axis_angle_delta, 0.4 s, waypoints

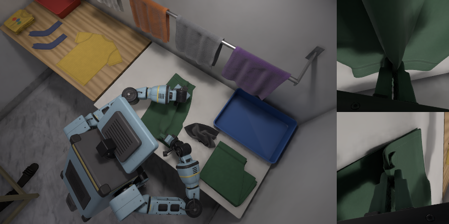R 451 -36 47, -19 80 -57, -19 54 82, 7. L 767 153 40, 43 45 -79, -25 89 38, 5. Base. Camera 356 -324 1267, 17 31 -94, 80 -60 -5

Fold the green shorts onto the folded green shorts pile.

right position: -0.2 0.5 0.7; gripper: 3.0
left position: -0.2 0.5 0.4; gripper: 3.0
base: 0.0 0.0 0.0
